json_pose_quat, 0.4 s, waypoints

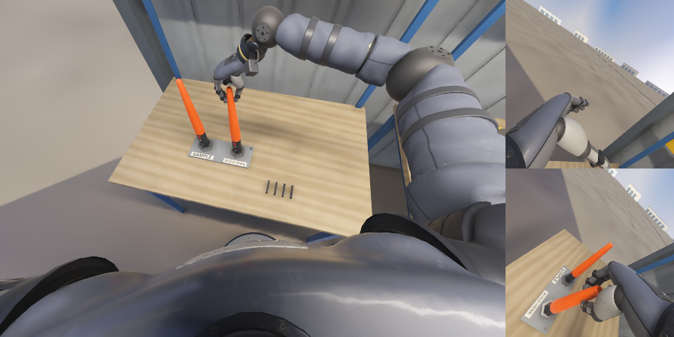R 571 -3 335, 0 0 -100, 32 95 0, 14, tips 14 31 124, 24 61 126, 6 58 125, -10 42 57, -22 41 51. L 422 454 610, 93 -15 -34, -17 -98 -3, 96, tips 15 12 123, 21 -106 124, 4 -106 125, -13 -107 122, -28 -104 102. Base. Head -8 64. Camera 112 -10 746, 44 -6 -90, -14 -99 0
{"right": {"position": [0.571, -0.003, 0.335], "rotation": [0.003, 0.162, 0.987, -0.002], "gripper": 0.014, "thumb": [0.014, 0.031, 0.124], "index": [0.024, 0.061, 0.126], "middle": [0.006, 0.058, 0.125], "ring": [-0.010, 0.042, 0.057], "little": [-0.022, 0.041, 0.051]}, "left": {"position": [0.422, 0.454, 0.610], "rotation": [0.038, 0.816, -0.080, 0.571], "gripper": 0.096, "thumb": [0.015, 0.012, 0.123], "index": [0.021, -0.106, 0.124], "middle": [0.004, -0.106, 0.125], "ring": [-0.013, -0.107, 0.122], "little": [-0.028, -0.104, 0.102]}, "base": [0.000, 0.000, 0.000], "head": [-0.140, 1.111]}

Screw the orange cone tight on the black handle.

{"right": {"rotation": [0.000, 0.486, 0.874, 0.000], "gripper": 0.001, "thumb": [0.018, 0.055, 0.115], "index": [0.022, 0.048, 0.121], "middle": [0.006, 0.048, 0.120], "ring": [-0.010, 0.043, 0.056], "little": [-0.021, 0.042, 0.051]}, "left": {"position": [0.423, 0.455, 0.610]}}
